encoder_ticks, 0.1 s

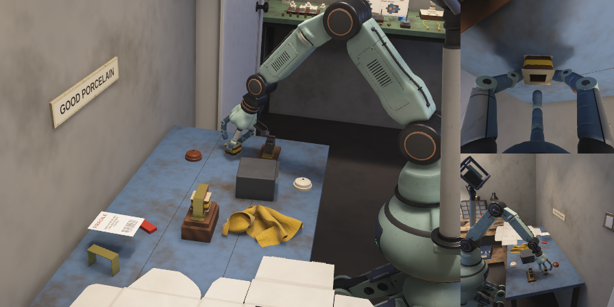R joints 17 27 104 6 14 -62, 543 -183 839, 40 -15 -91, 72 66 21, 43, tips 0 -32 146, 27 19 146, -21 12 145. Torso joints 190. Base. Camera 121 1388 1642, 23 -86 -46, -96 -28 3
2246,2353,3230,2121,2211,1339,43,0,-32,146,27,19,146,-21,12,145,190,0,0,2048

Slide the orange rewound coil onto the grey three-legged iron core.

2247,2353,3230,2122,2211,1339,25,0,-22,144,17,8,142,-16,9,143,190,0,0,2048
